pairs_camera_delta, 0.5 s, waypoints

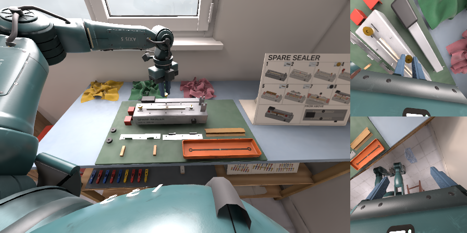R 419 19 169, -1 71 71, 95 22 -21, 110. L -43 -104 549, 0 70 71, 74 -48 48, 19. Base. Head 18 45. Camera 439, 0 -71 -71

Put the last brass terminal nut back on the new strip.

R: position x=+0 y=+0 z=+0 | L: position x=+107 y=+30 z=-21 rotation rx=+0.0 ry=-26.1 rz=-26.4 grip=-19 | base forward=+0 left=+0 turn_left=+0.0 | head pan=-0.1 tilt=-0.1
